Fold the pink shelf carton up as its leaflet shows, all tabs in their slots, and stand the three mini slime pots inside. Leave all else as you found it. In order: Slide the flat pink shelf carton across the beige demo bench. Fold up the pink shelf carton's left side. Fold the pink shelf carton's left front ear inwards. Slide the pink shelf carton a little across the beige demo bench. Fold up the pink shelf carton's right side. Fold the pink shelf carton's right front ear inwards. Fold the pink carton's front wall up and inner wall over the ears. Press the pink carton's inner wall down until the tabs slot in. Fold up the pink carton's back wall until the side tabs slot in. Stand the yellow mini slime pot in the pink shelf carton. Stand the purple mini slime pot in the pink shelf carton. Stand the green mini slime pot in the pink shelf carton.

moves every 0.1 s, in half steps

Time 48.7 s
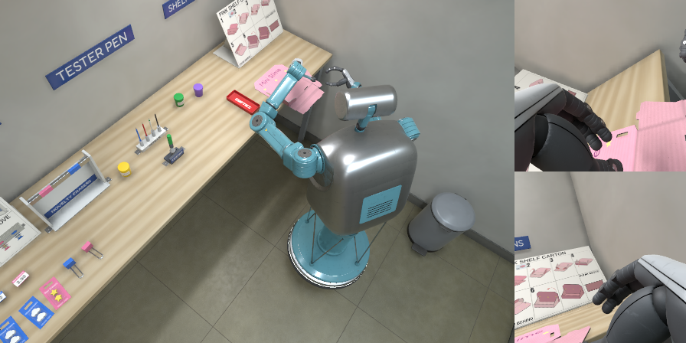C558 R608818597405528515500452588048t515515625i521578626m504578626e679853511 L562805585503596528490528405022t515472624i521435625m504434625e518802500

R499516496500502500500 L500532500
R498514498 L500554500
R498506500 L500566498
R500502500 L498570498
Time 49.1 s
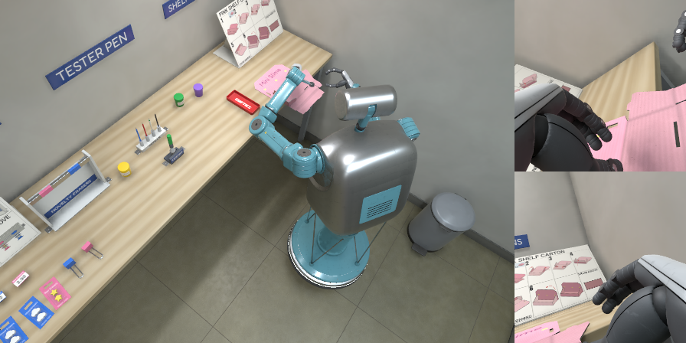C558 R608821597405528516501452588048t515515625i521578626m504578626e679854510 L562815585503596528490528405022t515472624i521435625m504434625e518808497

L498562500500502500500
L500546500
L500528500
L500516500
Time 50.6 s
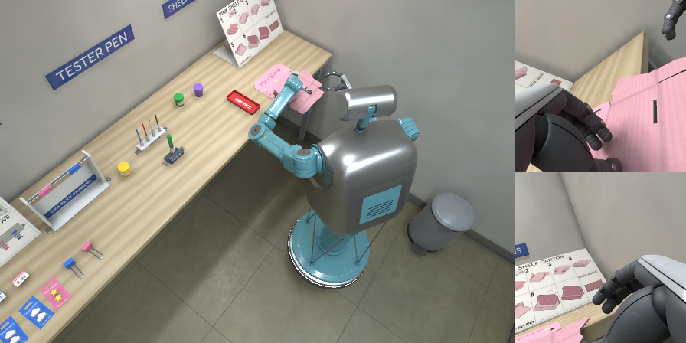C558 R607826597403516516506452588048t515515625i521578626m504578626e680855506 L562825585503596528489528405020t515470624i521435625m504434625e517814495

R469526531498502514500 Lt501506502
R453508539e468490537
R449502542e478482549
R453500543e482478550 Lt501507501
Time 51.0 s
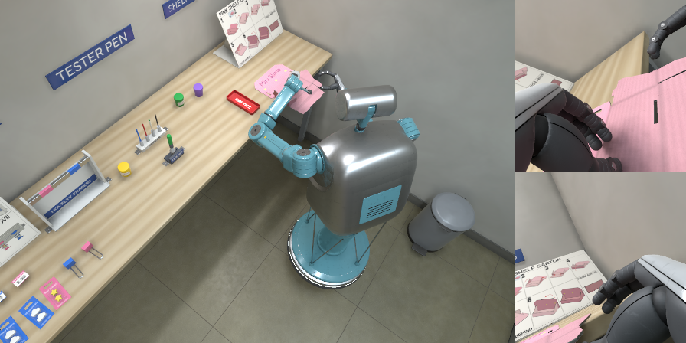C558 R599829604402510516510453588048t515515625i521578626m504578626e673853512 L562824585503596528489528405020t515470624i521435625m504434625e517814495

R454496537e477478543
R465492529499500496500e488480539
R479484519497500491500e513480534
R490476511496500487500e535476536 Lt501507502
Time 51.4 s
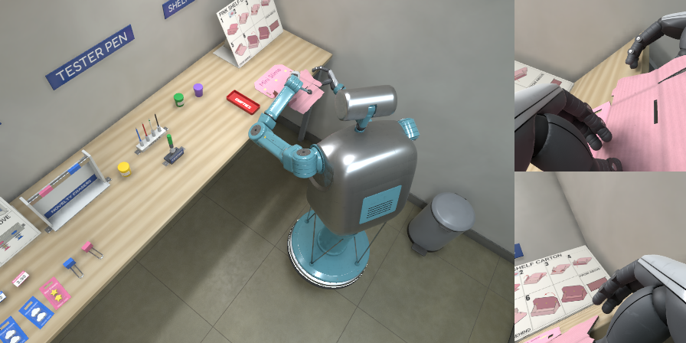C558 R592828610402513516508454588048t515515625i521578626m504578626e671849521 L562825585503596528489528405021t515470624i521435625m504434625e517814495

R493468505495498481500e525478530 Lt501508502
R490468500494498477500e495488519
R486468500492500472500t504502500e472492512
R485472495493502470500t506503500
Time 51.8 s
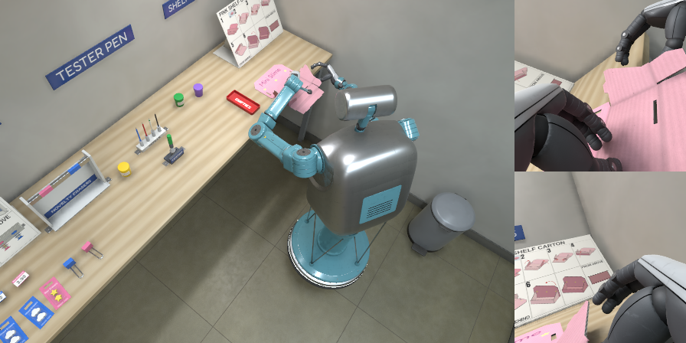C558 R590822610405530514500456590050t511513624i521578626m504578626e672846525 L562824585503596528489528405021t515470624i521435625m504434625e517814495

R483474491497500471500t507504500 Lt501509501
R480482487500500474500t507504500
R478486484504498476500t507503500
R477492480504498476500t507501500 Lt501509502
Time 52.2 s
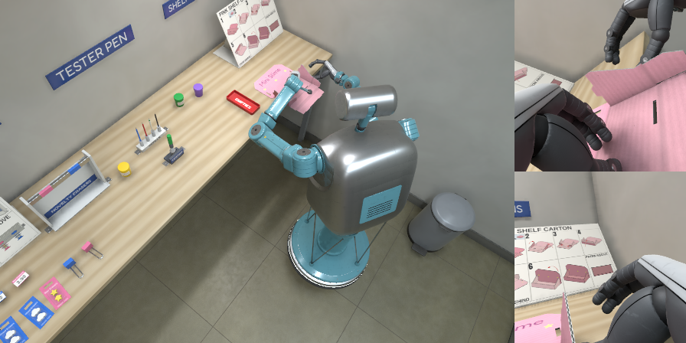C558 R587818607413547515492457590045t513518624i521578626m504578626e668843528 L562825585503596528489528405021t515471624i521435625m504434625e517814495

R475496480504496476500t507500500
R475502478504496478500t506498500 Lt502510502
R477510480504496478500t505497501
R479514482503496482500t504495501
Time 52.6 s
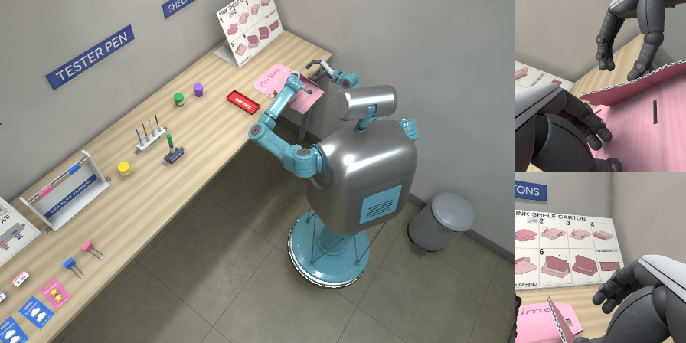C558 R583818603421560515483455588043t518520624i521578626m504578626e666841530 L562825585503596528489528405021t515471624i521435625m504434625e517814494

R482516485502496488500t502495501
R487516490499498494500t501494501 Lt502511502
Rt500493501
R492512497t499491501
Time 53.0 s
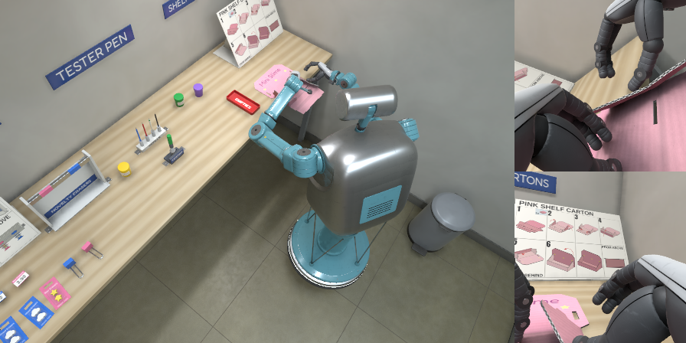C558 R581819602424564515480456587043t518520624i521578626m504578626e665841531 L562824585503596528489529405021t515471624i521435625m504434625e517814494

R492512497
Rt499489500 Lt502511502
Rt499488500
Rt498487500
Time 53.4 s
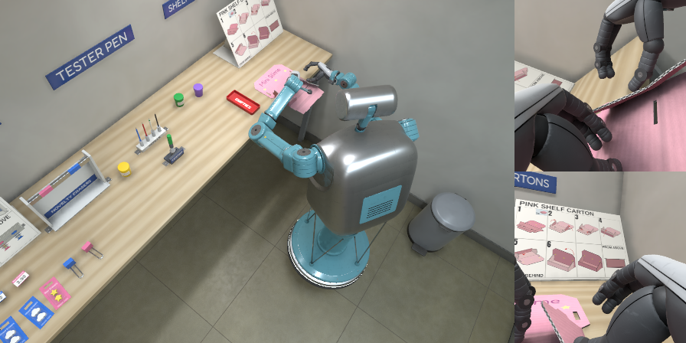C558 R581819601424564514480456587043t517520624i521578626m504578626e665841531 L562824585503596528489529405021t515471624i521435625m504434625e517814494

Rt498486501 Lt503512502
Rt498485501
hold
Rt498484501
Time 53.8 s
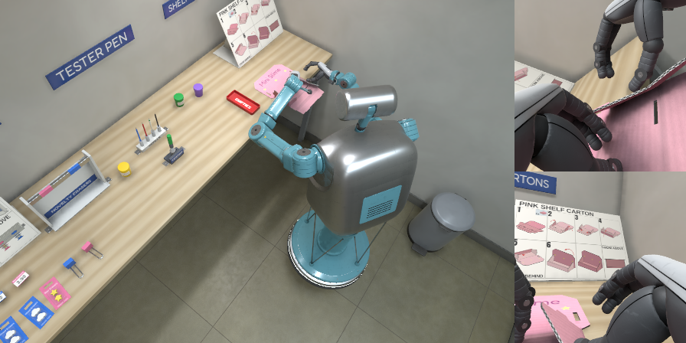C558 R581819601424563515480456587044t516519624i521578626m504578626e665841531 L562824585503596528489529405021t515471624i521435625m504434625e517814494

Rt497484500
Rt497483500
Rt497483500 Lt502512502
R496514497t497482500
R500512500t497481500 Lt502513502
R507508507497500506500
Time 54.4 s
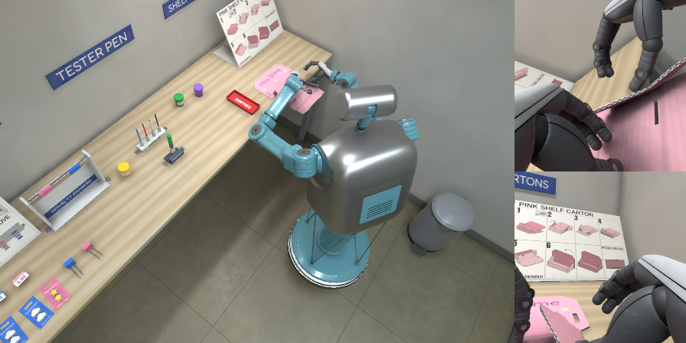C558 R581818602424563515480456587047t516516625i521578626m504578626e665841531 L562824585503596528489529405022t515472625i521435625m504434625e517814494

R516504517495502515500t497482499
R523504522495504521500t497485499
R530508525492504523500t497490499
R535514524489506518500t498496499
